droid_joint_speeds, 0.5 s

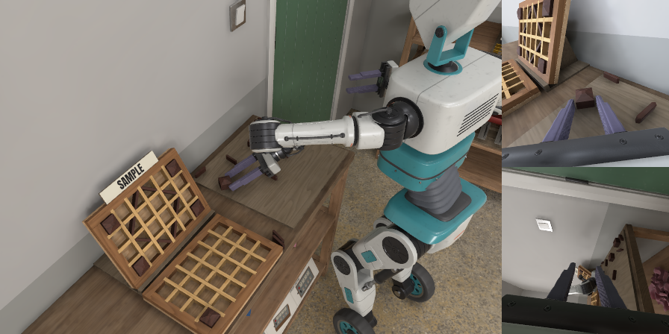R joints -5 46 -11 123 -61 35 -162, 420 -86 195, 42 91 0, 0 0 -100, 45. L joints 84 52 -127 113 -150 103 146, 434 465 27, 32 80 -50, 93 -37 0, 48. Torso joints 328. Base. Camera -425 1073 1070, 57 -46 -68, -63 -78 0

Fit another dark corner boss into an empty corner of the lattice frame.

[0.00, 0.00, 0.00, 0.00, 0.00, 0.00, 0.00, 0.65, 0.15, 0.23, 0.10, 0.09, 0.18, -0.24, -0.25, 0.63, 0.000, 0.000, 0.000, 0.000]
